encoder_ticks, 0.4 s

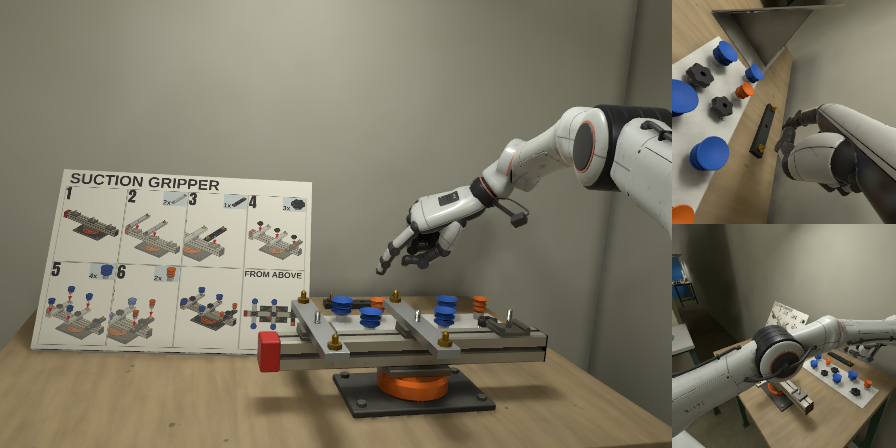R joints 38 68 34 27 77 -138, 810 -389 83, 38 -17 -91, 57 82 9, 0, tips 46 111 134, 41 156 172, 8 57 91, -14 54 83, -31 53 77. Torso joints 535. Base. Camera -34 497 363, 78 -60 -16, -60 -80 6
2483,2818,2433,2351,2926,474,0,46,111,134,41,156,172,8,57,91,-14,54,83,-31,53,77,535,0,0,2048

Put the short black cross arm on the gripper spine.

2483,2818,2433,2351,2927,474,42,32,25,179,27,150,176,9,59,100,-14,54,87,-30,53,79,535,0,0,2048
